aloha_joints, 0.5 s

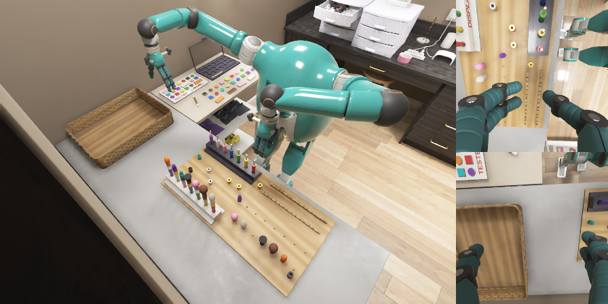R joints 106 100 -78 95 108 -101 -71, 417 -461 312, 0 0 -100, 0 100 0, 126, tips 0 -75 146, 12 74 147, -12 74 147. L joints 124 63 -91 112 -64 83 -109, 403 123 272, -1 1 -100, -100 0 1, 27, tips 0 23 145, 12 -21 146, -12 -21 147. Torso joints 467. Base. Camera 922 428 955, -47 -45 -76, -67 74 -2
[2.166, 1.101, -1.584, 1.956, -1.119, 1.443, -1.897, 0.21, 0.000, 0.023, 0.145, 0.012, -0.021, 0.146, -0.012, -0.021, 0.147, 1.845, 1.746, -1.362, 1.650, 1.888, -1.756, -1.231, 1.00, 0.000, -0.075, 0.146, 0.012, 0.074, 0.147, -0.012, 0.074, 0.147, 0.467, 0.000, 0.000, 0.000]

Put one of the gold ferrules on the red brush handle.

[2.165, 1.101, -1.584, 1.952, -1.118, 1.444, -1.900, 0.21, 0.000, 0.023, 0.145, 0.012, -0.021, 0.147, -0.012, -0.022, 0.146, 1.846, 1.743, -1.361, 1.647, 1.888, -1.758, -1.230, 1.00, 0.000, -0.075, 0.146, 0.012, 0.074, 0.147, -0.012, 0.074, 0.147, 0.467, 0.042, -0.002, 0.000]
